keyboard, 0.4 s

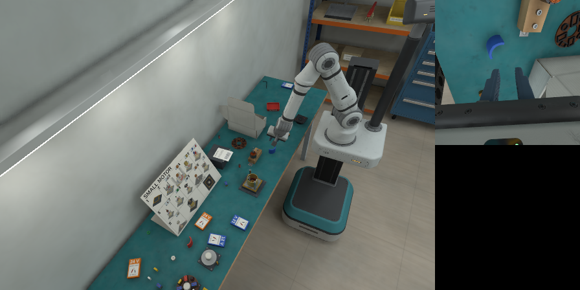R 205 1156 1055, -15 91 38, -90 -28 32, 24. Base. Camera 1273, -8 74 67, 99 11 0

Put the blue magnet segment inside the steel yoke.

> d2 f1 s3 k15 e25 j1
